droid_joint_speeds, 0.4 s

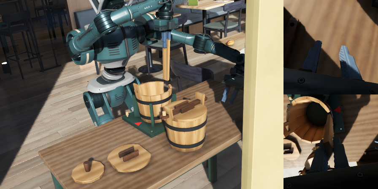R joints 118 -4 -85 75 115 -105 -98, 379 83 359, 0 -10 -100, 0 100 -10, 11. L joints 67 39 -69 48 110 -78 -85, 592 266 66, 4 -60 -80, -100 -7 0, 33. Torso joints 351. Base. Camera 1504 -810 756, -77 49 -41, 58 81 -11

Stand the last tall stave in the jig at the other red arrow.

[-0.16, 0.09, -0.19, 0.29, -0.10, 0.26, 0.11, 1.00, 0.00, 0.00, 0.00, 0.00, 0.00, 0.00, 0.00, 0.70, 0.000, 0.000, 0.000, 0.000]
